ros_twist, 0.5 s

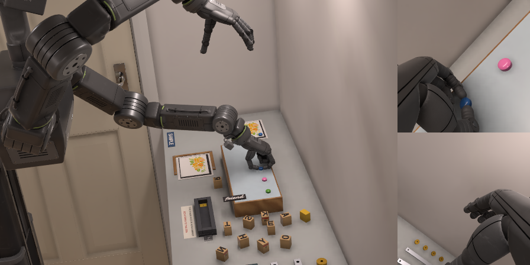R 532 -177 600, 0 0 -100, 100 0 0, 81, tips 13 -10 103, 18 89 104, 3 90 105, -11 90 102, -24 88 86. L 635 194 47, 0 0 -100, -99 12 0, 4, tips 15 -26 90, 16 -49 91, 5 -36 60, -9 -34 53, -18 -33 48. Base. Camera 424 -1541 1114, 2 89 -46, 99 -8 -11

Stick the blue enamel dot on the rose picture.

right_twist: {linear: {x: 0.000, y: 0.000, z: 0.000}, angular: {x: 0.00, y: 0.00, z: 0.00}}
right_gripper: {position: 0.081}
right_thumb: {thumb_x: 0.000, thumb_y: 0.000, thumb_z: 0.000}
right_index: {index_x: 0.000, index_y: 0.000, index_z: 0.000}
right_middle: {middle_x: 0.000, middle_y: 0.000, middle_z: 0.000}
right_ring: {ring_x: 0.000, ring_y: 0.000, ring_z: 0.000}
right_little: {little_x: 0.000, little_y: 0.000, little_z: 0.000}
left_twist: {linear: {x: 0.000, y: -0.001, z: 0.010}, angular: {x: 0.00, y: 0.00, z: 0.00}}
left_gripper: {position: 0.000}
left_thumb: {thumb_x: 0.000, thumb_y: 0.000, thumb_z: 0.000}
left_index: {index_x: 0.000, index_y: 0.000, index_z: 0.000}
left_middle: {middle_x: 0.000, middle_y: 0.000, middle_z: -0.007}
left_ring: {ring_x: 0.000, ring_y: 0.000, ring_z: -0.005}
left_little: {little_x: 0.000, little_y: -0.001, little_z: -0.005}
cmd_vel: {linear: {x: 0.000, y: 0.000}, angular: {z: 0.000}}
